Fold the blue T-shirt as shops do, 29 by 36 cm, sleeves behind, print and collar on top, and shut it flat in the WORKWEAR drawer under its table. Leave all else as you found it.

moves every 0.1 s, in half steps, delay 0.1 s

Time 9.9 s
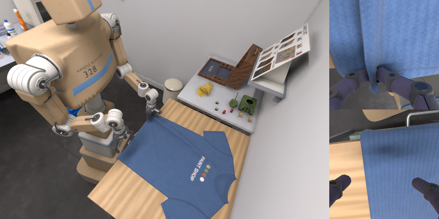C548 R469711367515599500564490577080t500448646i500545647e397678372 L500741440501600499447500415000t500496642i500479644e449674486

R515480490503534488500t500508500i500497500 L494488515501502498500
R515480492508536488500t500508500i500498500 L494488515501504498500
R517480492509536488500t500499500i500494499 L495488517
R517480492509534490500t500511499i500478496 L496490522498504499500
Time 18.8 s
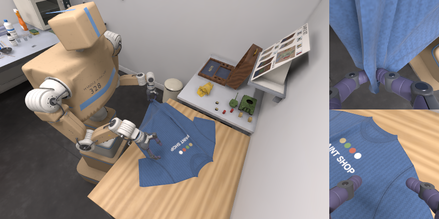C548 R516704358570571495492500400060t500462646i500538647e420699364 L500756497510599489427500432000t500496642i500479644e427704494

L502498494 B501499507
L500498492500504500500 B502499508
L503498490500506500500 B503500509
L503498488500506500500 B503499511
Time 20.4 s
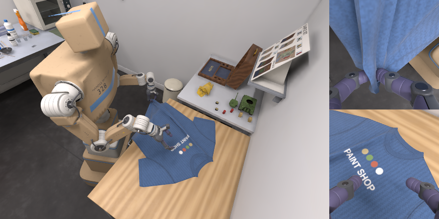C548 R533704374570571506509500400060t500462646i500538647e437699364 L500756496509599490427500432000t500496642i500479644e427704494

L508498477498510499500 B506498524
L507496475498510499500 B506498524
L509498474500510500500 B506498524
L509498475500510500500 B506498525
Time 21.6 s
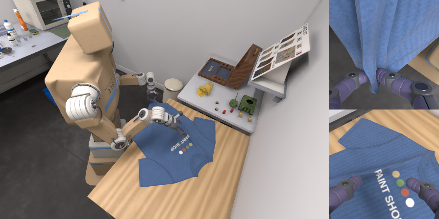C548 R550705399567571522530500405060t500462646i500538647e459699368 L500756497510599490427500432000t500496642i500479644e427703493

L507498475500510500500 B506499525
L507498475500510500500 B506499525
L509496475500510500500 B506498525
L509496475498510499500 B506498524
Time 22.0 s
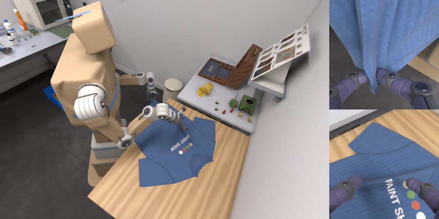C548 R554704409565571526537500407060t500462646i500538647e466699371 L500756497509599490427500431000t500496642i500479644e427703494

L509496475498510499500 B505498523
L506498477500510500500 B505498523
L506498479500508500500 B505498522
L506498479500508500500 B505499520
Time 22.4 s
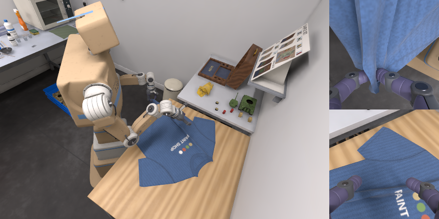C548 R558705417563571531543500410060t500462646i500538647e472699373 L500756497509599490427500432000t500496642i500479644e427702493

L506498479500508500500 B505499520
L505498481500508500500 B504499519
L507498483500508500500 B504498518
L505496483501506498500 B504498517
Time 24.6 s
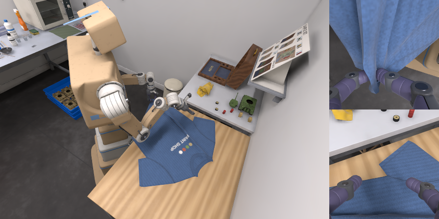C548 R564705437558571540556500417060t500462646i500538647e486699382 L500756497509599490427500431000t500496642i500479644e427701492

R528506458500518500500
R538508446500524500500
R541510443500528500500
R541514441499532498500
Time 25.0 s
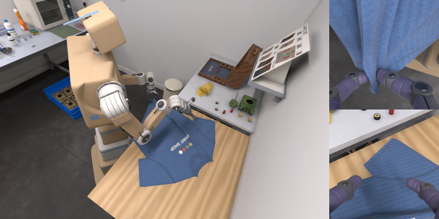C548 R571706428563571531544501410060t500462646i500538647e489699378 L500756497509599490427500431000t500496642i500479644e427701492

R541516443499532498500
R541518441500532500500
R542520443500532500500
R542522445500532500500
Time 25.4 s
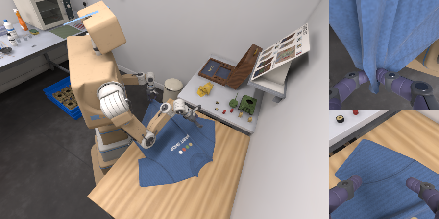C548 R580711416569571516522501402060t500462646i500538647e494697371 L500756497509599490427500431000t500496642i500479644e427701492

R541524447498532499500
R539526448498530499500
R541530449499530498500
R540534451501530498500
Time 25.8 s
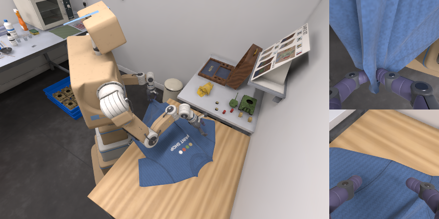C548 R590717404571571500500500400060t500462646i500538647e498695371 L500756497509599490427500431000t500496642i500479644e427701492

R537536454500530500500
R536538458500528500500
R530536465500526500500
R521528475500520500500
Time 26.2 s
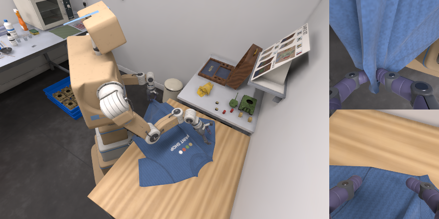C548 R599725394569571485479500402060t500462646i500538647e501693377 L500756497509599490427500431000t500496642i500479644e427701492

R515520481500514500500
R509512488501510498500
R503504497
hold
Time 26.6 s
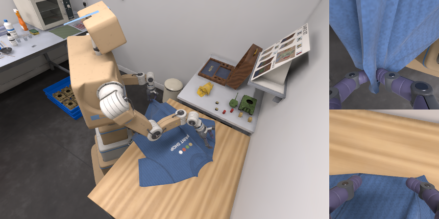C548 R602730391567571479469500405060t500462646i500538647e503691380 L500756497509599490427500431000t500496642i500479644e427701492

hold
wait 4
R498494499
hold
hold
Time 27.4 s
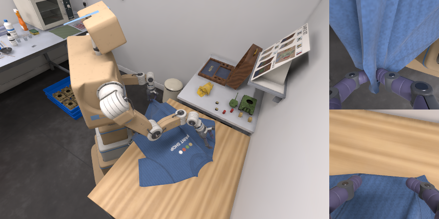C548 R602730391567571479469500405060t500462646i500538647e503691381 L500756497509599490427500431000t500496642i500479644e427701492

hold
R498502499
R501508498498502499500
R504516495
R504520493500504500500
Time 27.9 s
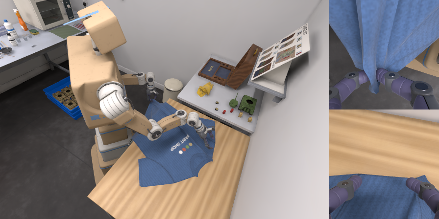C548 R603731390567570478469500405060t500462646i500538647e503690381 L500756497509599490427500431000t500496642i500479644e427701492

R504524493
R504524495500504500500e510494503
R504524495500504500500
R502522494500504500500
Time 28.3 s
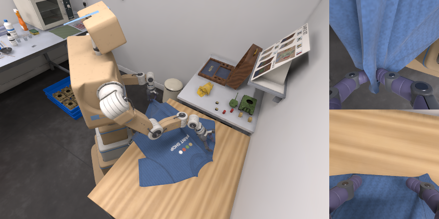C548 R604737389566571476466500406060t500462646i500538647e504690382 L500756497509599490427500431000t500496642i500479644e427701492

R499524496
R499524498
R499522498
R498516499
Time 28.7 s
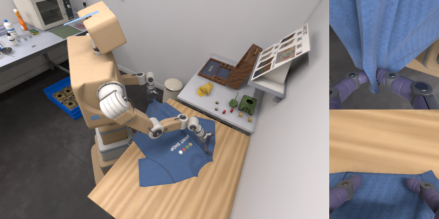C548 R605743388566571475465500407060t500462646i500538647e505689383 L500756497509599490427500431000t500496642i500479644e427702492

R498508499
R498504499
hold
hold
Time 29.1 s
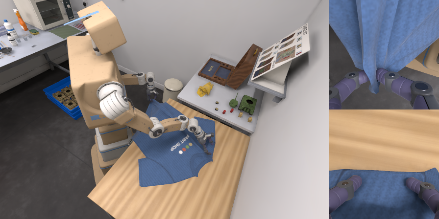C548 R605745388566571475465500406060t500462646i500538647e505688383 L500756497509599490427500431000t500496642i500479644e427702492

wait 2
R496500499t500505500i500495500
hold
R496502501t500505500
Rt500505500i500495500
Rt500505500i500495500
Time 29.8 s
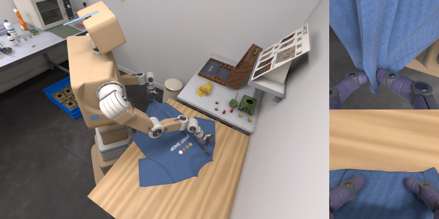C548 R605745388566570475465500406054t500465646i500536647e505688383 L500756497509599490427500431000t500496642i500479644e427702492

Rt500505500
Rt500505500i500495500
Rt500505500i500495500
R497502497t500505500i500495500
Rt500505500i500499500
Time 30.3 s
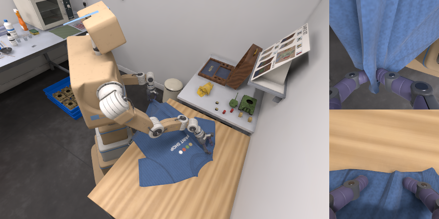C548 R605745388566570475465500406046t500470646i500533647e505688384 L500756497509599490427500431000t500496642i500479644e427701492

Rt500505500
Rt500506500i500501500
R497502497t500506500
Rt500506500
Rt500506500
Rt500507499
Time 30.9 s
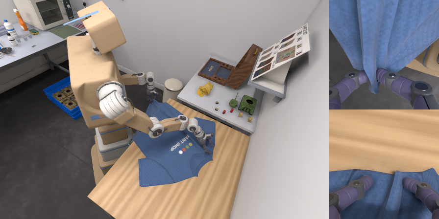C548 R605745388567570475465500406040t500477647i500533647e505689384 L500756497509599490427500431000t500496642i500479644e427702492

Rt500507499
Rt500507499
Rt500506500
Rt500505500
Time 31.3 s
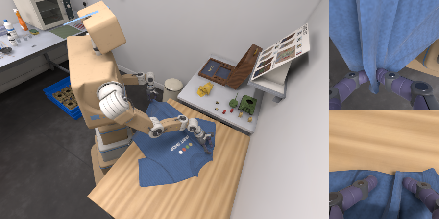C548 R605745388567570475465500406033t500483646i500533647e505689384 L500756497509599490427500431000t500496642i500479644e427702492

Rt500505500
Rt500506500
Rt500506500
Rt500506500
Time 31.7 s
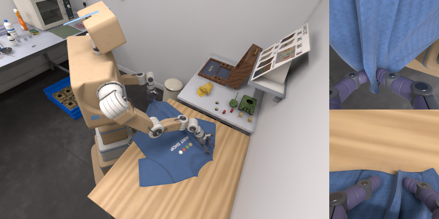C548 R605745388567570475465500406028t500488647i500533647e505689384 L500756497509599490427500431000t500496642i500479644e427702492

Rt500507499
Rt500507499
Rt500506499
Rt500506500
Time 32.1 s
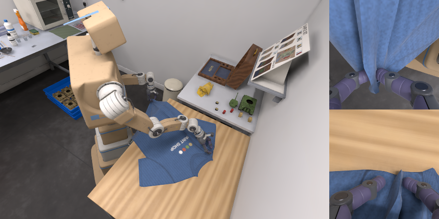C548 R605745388567570475465500406022t500495646i500533647e505689384 L500756497509599490427500431000t500496642i500479644e427702492

Rt500507496i500487497
Rt500519488i500467489
Rt500527480i500453478
Rt500525482i500459478
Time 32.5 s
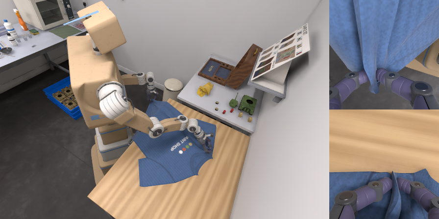C548 R605746388566571475465500406001t500504642i500522644e505689384 L500756497509599490427500431000t500496642i500479644e427702492

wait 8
R498496499
hold
hold
Rt500520487i500466484
Rt500515492i500473490
Rt500510495i500482494
Rt500511494i500479493
Rt500514491i500474490
Rt500517489i500469487
Rt500520486i500465483
Rt500522484i500461480
Rt500525481i500457476
hold
hold
hold
hold
hold
R498494499501502498500 L499490504503502497500
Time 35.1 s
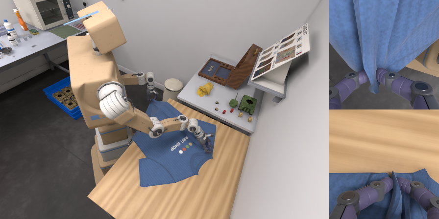C548 R605745388566571475465500406001t500505643i500522645e505688384 L500756497509599490427500431000t500496642i500479644e427702492

R496490501503502497500 L498482506508502492500
R495482503504502495500t500523483i500460479 L499470510514504487500
R493474504506504493500t500518488i500468485 L502458515517506484500
R490466506506504493500t500513492i500476491 L505450520517506482500
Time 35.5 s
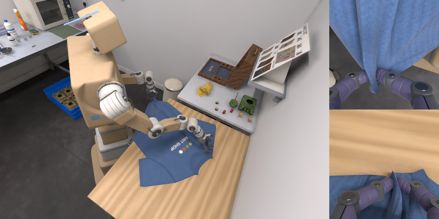C548 R605743388567570475463502407001t500505643i500522645e504689383 L500751499516599497426509433000t500496642i500479644e424702494

R492460506506504493500t500510495i500481494 L505448520517506482500
R494458507504504493500 L505448520517504484500
R494458509504504493500t500510494i500480493 L507446521517504484500
R492460506506504491500 L507448521517504484500
